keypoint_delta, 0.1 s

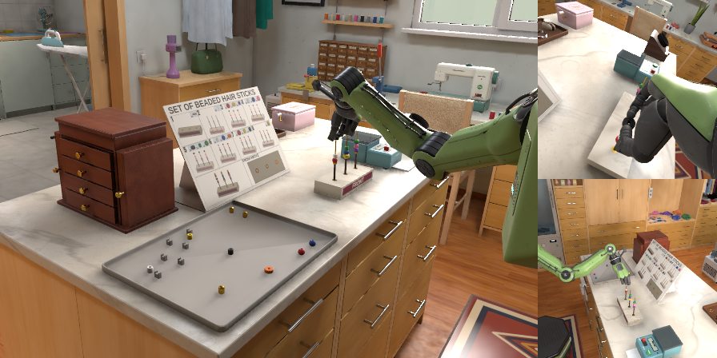R 208 387 1333, -22 97 14, 54 0 84, 5, tips 18 32 106, 18 60 108, 7 43 67, -10 41 60. Base. Camera 551, 1 36 93, 100 -4 0

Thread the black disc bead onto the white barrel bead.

R500507499502500504497500497t499502499i500497498m500500500r500500500 B500500500
